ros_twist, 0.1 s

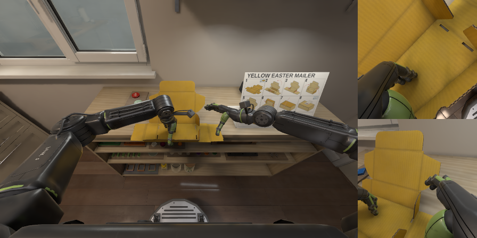R 475 -150 964, -9 70 -71, 99 15 2, 96, tips 15 -36 108, 21 130 107, 4 130 109, -13 130 105, -31 124 84. L 438 36 889, -40 6 -92, -91 14 40, 96, tips 15 11 123, 21 -104 125, 4 -104 125, -12 -105 122, -28 -102 103. Base. Head 0 49. Camera 97 -1 1406, 66 0 -75, 0 -100 0

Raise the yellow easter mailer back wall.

right_twist: {linear: {x: 0.014, y: -0.099, z: -0.006}, angular: {x: 0.20, y: 0.04, z: 0.32}}
right_gripper: {position: 0.096}
right_thumb: {thumb_x: 0.000, thumb_y: 0.000, thumb_z: 0.000}
right_index: {index_x: 0.000, index_y: 0.000, index_z: 0.000}
right_middle: {middle_x: 0.000, middle_y: 0.000, middle_z: 0.000}
right_ring: {ring_x: 0.000, ring_y: 0.000, ring_z: 0.000}
right_little: {little_x: 0.000, little_y: 0.000, little_z: 0.000}
left_twist: {linear: {x: 0.000, y: 0.000, z: 0.000}, angular: {x: 0.00, y: 0.00, z: 0.00}}
left_gripper: {position: 0.096}
left_thumb: {thumb_x: 0.000, thumb_y: 0.000, thumb_z: 0.000}
left_index: {index_x: 0.000, index_y: 0.000, index_z: 0.000}
left_middle: {middle_x: 0.000, middle_y: 0.000, middle_z: 0.000}
left_ring: {ring_x: 0.000, ring_y: 0.000, ring_z: 0.000}
left_little: {little_x: 0.000, little_y: 0.000, little_z: 0.000}
cmd_vel: {linear: {x: 0.000, y: 0.000}, angular: {z: 0.00}}
head: {pan: 0.00, tilt: 0.00}
